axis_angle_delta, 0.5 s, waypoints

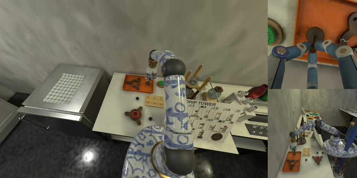R 648 105 100, 1 1 -100, 30 95 1, 8, tips 0 -11 146, 11 6 146, -10 6 146. Base. Head 8 53. Camera 13 161 775, 59 8 -80, 14 -99 0

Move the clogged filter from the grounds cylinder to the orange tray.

position: 0.0 0.1 -1.2; gripper: 0.0; thumb: 0.1 1.3 -0.7; index: -1.9 -1.2 -1.3; middle: 1.6 -0.9 -1.0
